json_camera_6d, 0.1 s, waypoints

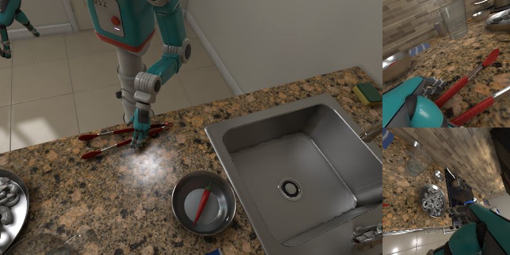R -343 -170 476, -9 56 82, -40 74 -55, 63, tips 10 -8 81, 14 69 82, 3 70 83, -8 70 80, -19 69 68. L -182 22 708, -55 60 59, -32 -80 51, 63, tips 10 10 80, 13 -71 81, 3 -71 82, -9 -71 80, -18 -69 67. Camera 632, 9 -56 -82
{"right": {"position": [-0.343, -0.170, 0.476], "rotation": [0.913, 0.379, -0.154, -0.398, 0.736, -0.548], "gripper": 0.063, "thumb": [0.010, -0.008, 0.081], "index": [0.014, 0.069, 0.082], "middle": [0.003, 0.070, 0.083], "ring": [-0.008, 0.070, 0.080], "little": [-0.019, 0.069, 0.068]}, "left": {"position": [-0.182, 0.022, 0.708], "rotation": [-0.773, -0.092, -0.628, -0.321, -0.796, 0.512], "gripper": 0.063, "thumb": [0.010, 0.010, 0.080], "index": [0.013, -0.071, 0.081], "middle": [0.003, -0.071, 0.082], "ring": [-0.009, -0.071, 0.080], "little": [-0.018, -0.069, 0.067]}}

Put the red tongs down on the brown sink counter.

{"right": {"position": [-0.342, -0.170, 0.476], "rotation": [0.913, 0.378, -0.154, -0.398, 0.735, -0.549], "gripper": 0.063, "thumb": [0.010, -0.008, 0.081], "index": [0.014, 0.069, 0.082], "middle": [0.003, 0.070, 0.083], "ring": [-0.008, 0.070, 0.080], "little": [-0.019, 0.069, 0.068]}, "left": {"position": [-0.176, -0.017, 0.648], "rotation": [-0.773, -0.092, -0.628, -0.322, -0.796, 0.512], "gripper": 0.063, "thumb": [0.010, 0.008, 0.081], "index": [0.014, -0.070, 0.081], "middle": [0.003, -0.070, 0.083], "ring": [-0.009, -0.071, 0.080], "little": [-0.018, -0.068, 0.068]}}
